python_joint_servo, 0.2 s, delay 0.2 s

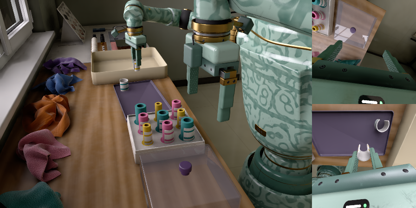R joints 104 79 -75 102 -135 130 -33, 477 -463 160, 0 -2 -100, 16 -99 2, 31. L joints 141 41 -99 91 163 -130 98, 528 229 309, 0 0 -100, 0 100 0, 110. Torso joints 182. Base. Camera 774 638 552, -29 -83 -47, -94 34 -2
right.servo_j([1.823, 1.381, -1.314, 1.779, -2.359, 2.261, -0.579])
right.gripper.move(0.031)
left.servo_j([2.457, 0.721, -1.732, 1.586, 2.849, -2.268, 1.704])
left.gripper.move(0.110)
torso.move(0.182)
base.move(0.000, 0.000, 0.000)

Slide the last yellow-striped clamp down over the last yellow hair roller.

right.servo_j([1.829, 1.234, -1.288, 1.977, -2.320, 2.300, -0.190])
right.gripper.move(0.026)
left.servo_j([2.456, 0.723, -1.731, 1.588, 2.847, -2.267, 1.703])
